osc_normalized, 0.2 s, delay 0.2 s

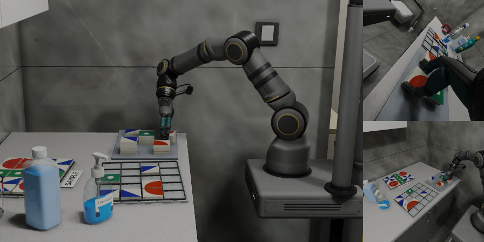R 433 -147 953, 0 0 -100, 14 99 0, 47, tips 13 9 104, 18 69 105, 3 69 105. Base. Camera 416 1590 1490, -2 -96 -27, -100 2 1

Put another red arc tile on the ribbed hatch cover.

[-0.008, 0.101, 0.077, 0.000, 0.000, 0.013, 0.21, 0.000, 0.000, 0.000, 0.000, 0.000, 0.000, 0.000, 0.000, 0.000, 0.000, 0.000, 0.000]
